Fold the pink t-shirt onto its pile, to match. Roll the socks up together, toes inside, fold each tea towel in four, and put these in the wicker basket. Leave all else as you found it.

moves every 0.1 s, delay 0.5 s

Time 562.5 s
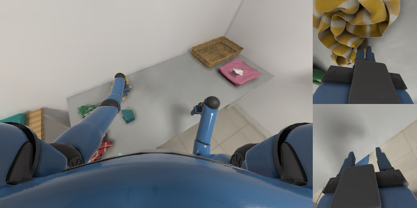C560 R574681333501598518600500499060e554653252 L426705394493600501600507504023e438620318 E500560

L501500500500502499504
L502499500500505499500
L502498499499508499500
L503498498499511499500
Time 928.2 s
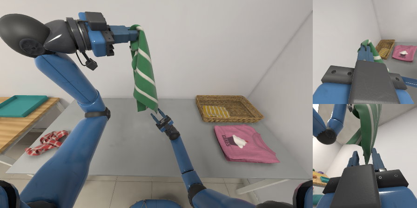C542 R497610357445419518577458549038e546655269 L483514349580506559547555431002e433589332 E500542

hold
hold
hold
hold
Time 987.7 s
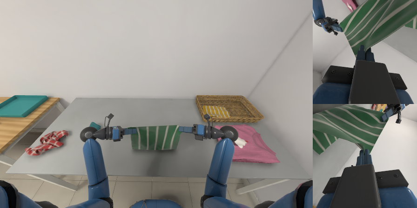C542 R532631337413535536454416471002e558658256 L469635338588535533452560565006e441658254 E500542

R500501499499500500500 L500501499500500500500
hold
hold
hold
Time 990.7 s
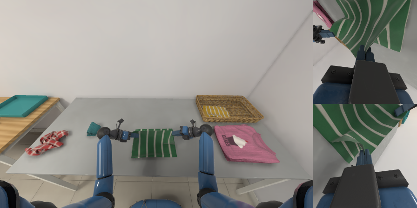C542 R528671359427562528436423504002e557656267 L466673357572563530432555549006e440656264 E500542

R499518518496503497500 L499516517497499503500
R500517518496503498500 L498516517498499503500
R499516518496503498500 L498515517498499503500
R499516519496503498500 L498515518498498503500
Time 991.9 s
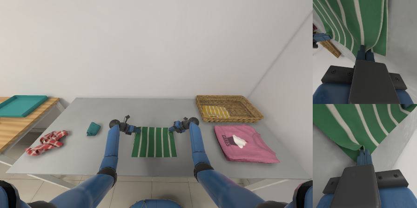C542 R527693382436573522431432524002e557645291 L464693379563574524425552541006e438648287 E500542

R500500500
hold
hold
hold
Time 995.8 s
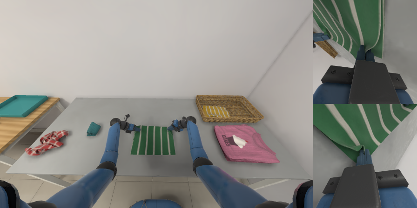C542 R525696386437574522431433526002e556644293 L462696383562574524424551540006e437646290 E500542

hold
R500499500 L499499500
R502499500 L497499500
R505498500 L493499500
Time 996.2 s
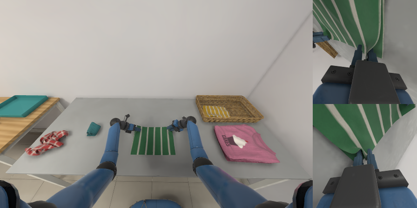C542 R525696386437574522431433526016e556644293 L462696383562574524424551540018e437646290 E500542

R507497500 L490499499
R509496500 L487498500
R512495499 L484496500
R514493499 L481494500
R515491499 L479492500
R515487500 L478487500
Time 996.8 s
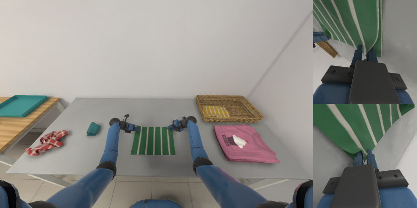C542 R527695386437574522431433526016e557644293 L459695383562574524424551540018e436646290 E500542

R513485500 L480483500
R512483499 L482479499
R511482498 L486477498
R506488498 L492484499
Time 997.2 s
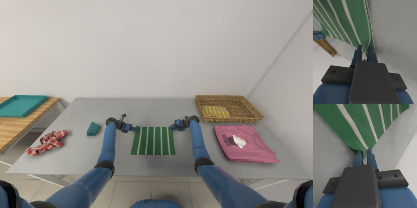C542 R533692385437574522431433526016e559644293 L451693383562574524424551540018e433645291 E500542

R502496499
hold
hold
hold
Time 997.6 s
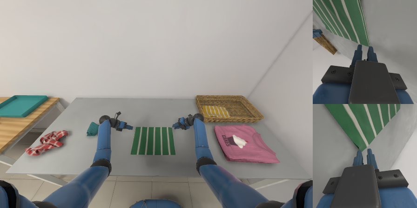C542 R538685385437574522431433526016e561643293 L443684383562574524424551540018e430644292 E500542

hold
B501498503
B506490512
L500500500 B514479526
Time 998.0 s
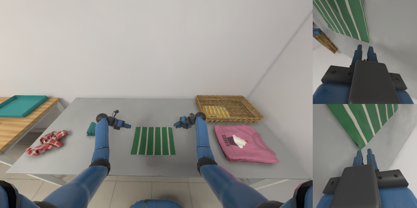C542 R539684385437574522431433526016e562643293 L443683383562574524424551540018e430644292 E500542

B521468540
B526460550
L503501502499500500500 B529455556
B531454558
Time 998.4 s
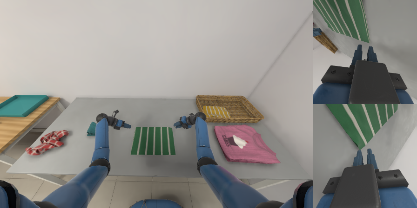C542 R539684385437574522430433526016e563643294 L443683383562574524424551540018e431644293 E500542

B530456556
B526461551
B520469541
B514479528
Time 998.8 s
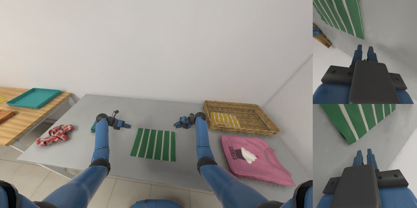C542 R539684385437574522431433526016e561643293 L442683383562574524424551540018e429643292 E500542

B507490513
hold
hold
hold
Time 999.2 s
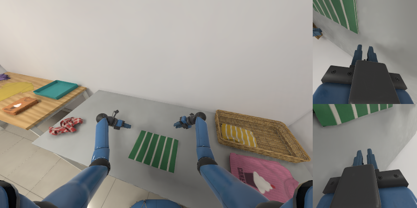C542 R538684384437574522431433526016e561643292 L442683382562574524424551539018e429643291 E500542

hold
hold
hold
hold
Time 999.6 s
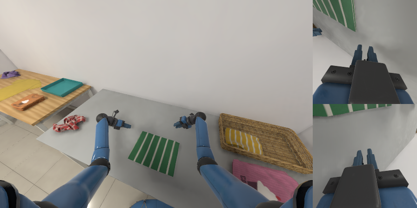C542 R539684385437574522431433526016e562643294 L443683383563574524424551540018e430643293 E500542

L499499499
hold
R500500500500500500540 L500500500500500500539
R500500500499501500540 L502500499501501501500
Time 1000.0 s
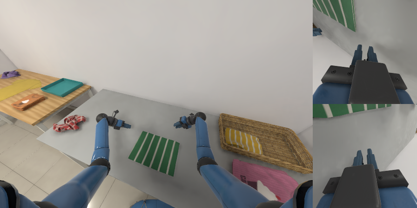C542 R539684385437574522431433526016e561643293 L442683382562574524424551540018e429643292 E500542

R499500499497503500540 L504500498502503502500
R498500498494505500540 L507501496503507502500
R497500498492508500540 L509501494504510503500
R496501498490510500527 L511501493506512505500
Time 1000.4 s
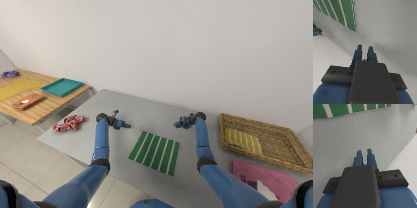C542 R539684385437574522431433526016e562643293 L443683383563574524424551540018e430643292 E500542

R496501497488511500500 L513502492507514506500
R496501497487512499500 L514502490507515507500
R496501497487513499500 L514502490507516507500
R495500496487513500500 L513502490507515506500
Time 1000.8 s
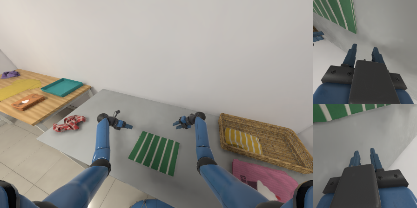C542 R538684384439576521434436540053e561643293 L446683381562576521427545551057e431644292 E500542

R494500496487512500500 L513502490507515506500
R494501496487512500500 L513502489507515506500
R495501496487513500500 L513501490507515506500
R495501496487513499500 L512501490507515506500
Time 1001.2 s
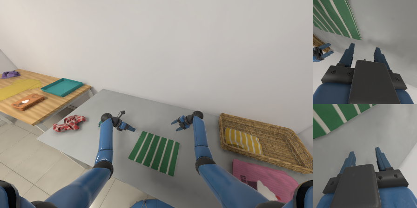C542 R536685383442580517442445560058e559643294 L451684377558580516436533569057e434646290 E500542

R495501496487512499500 L512501490507516506500
R495501496488513499500 L511502489506516506500
R495500497490514498500 L511502489506516505500
R495500497490514497500 L511502488506516505500
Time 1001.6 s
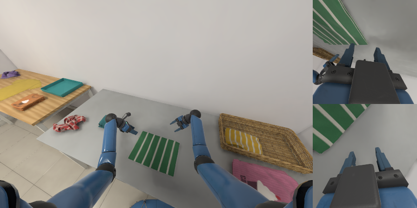C542 R534685381446583511458461582058e558642295 L457685372553584512453518587057e438647287 E500542

R495501496490514497500 L511501488506516505500
R495501496490514498500 L510501488506515505500
R495501496490514497500 L510501487506516504500
R495500496489514497500 L510501487506516504500
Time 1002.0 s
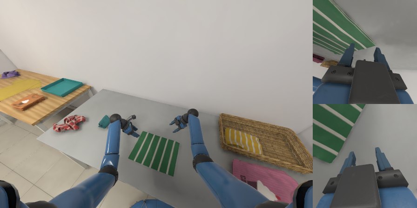C542 R532686380449586508473476593058e556642296 L462686368549587508472507596057e440649285 E500542

R495500496490515497500 L510501487505516505500
R495501496490515497500 L509501487505516505500
R494501495489514497500 L509501487506516505500
R494501496490514497500 L509501486506516505500
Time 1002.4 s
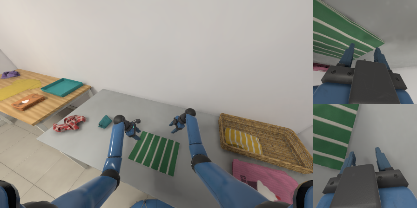C542 R529686378455589504496494600058e554642296 L467687362544590505499495600057e443651281 E500542

R494501496490514497500 L509501486506516504500
R494501495491515497500 L508501487505515504500
R494501496493515496500 L508502487504515504500
R494501496493515496500 L508501487504516504500
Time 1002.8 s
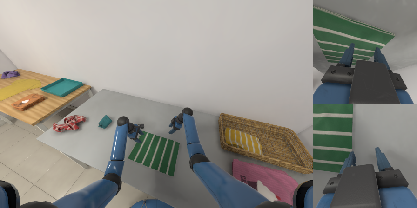C542 R527687377459591499519509598058e552641297 L471688356537593503524487596057e445652277 E500542

R494501496493516495500 L508501486504516504500
R493501496493516495500 L508501486505516504500
R493502496493515495500 L508501486505516504500
R493501496493515495500 L507502485504516504500
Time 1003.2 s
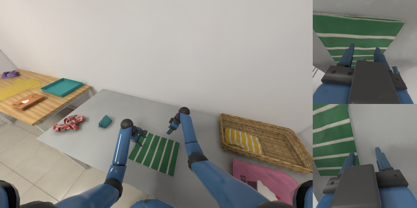C542 R524687375463593497541519589058e550641297 L475688350532595502547482586057e447654273 E500542

R493501495493516495500 L507501485504516504500
R493501495493516496500 L507501485504516504500
R493501495493516496500 L507501486504516504500
R493501496494516495500 L506501486505516504500
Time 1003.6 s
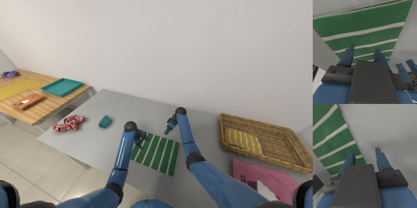C542 R521688373469595495560524576058e547641297 L478689345527596502565480573057e449655268 E500542

R493502496494515495500 L506501486505516504500
R492501495494516495500 L506501486504516504500
R493501496496516495500 L506501486503516504500
R493501496497516494500 L505500486503516504500
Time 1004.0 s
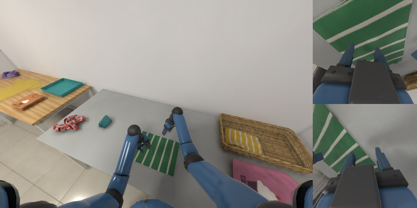C542 R518689371474596492578527556058e545641297 L481689339522598502582480553057e449657263 E500542

R493501496497516494500 L505501486502516504500
R495500497498511496500 L504501491502510503500
R498500499499504499500 L501500497501504501500
hold
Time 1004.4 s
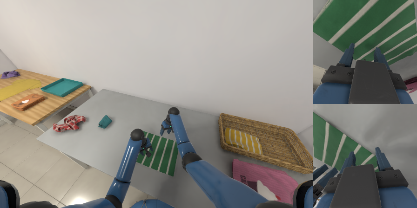C542 R515689370479597490591523533058e542640297 L483690332516599504594483530057e449658258 E500542

R500500500500500500500
R500500500
hold
hold
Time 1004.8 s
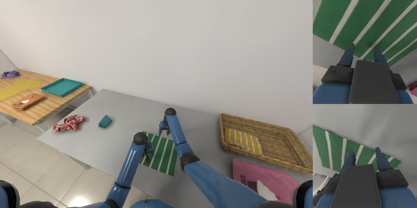C542 R513690368483598490597519517058e540640297 L485690329513599505598487514057e449658256 E500542

R497500498499507498500 L503500493501506502500
R494501497497514495500 L505500487502513504500
R492501496497517494500 L505500485503516505500
R492501495497517494500 L504500486503516504500
R492501495497517494500 L504501486503516504500
